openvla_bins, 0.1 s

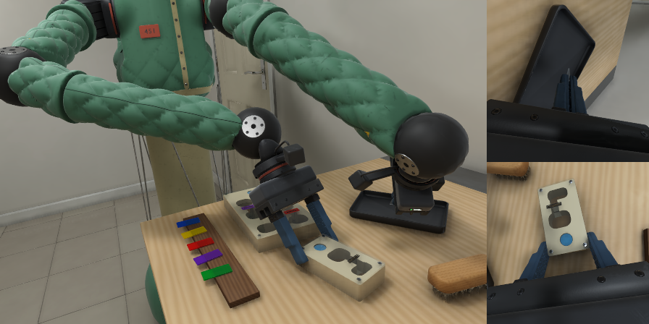R 113 132 517, 44 87 -22, -80 27 -54, 60. L 292 67 620, 22 42 88, 9 -91 41, 1. Camera 328, -10 -94 -33

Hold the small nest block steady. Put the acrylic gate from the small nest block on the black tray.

128 128 128 128 128 128 123 128 127 128 128 128 128 0
